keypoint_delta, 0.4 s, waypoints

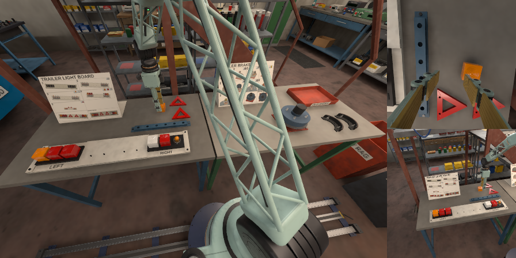R -230 573 685, 1 100 -2, -3 2 100, 69. Base. Camera 675, 0 77 63, 100 0 0

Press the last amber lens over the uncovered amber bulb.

R486515560496502506501498507 B500500500
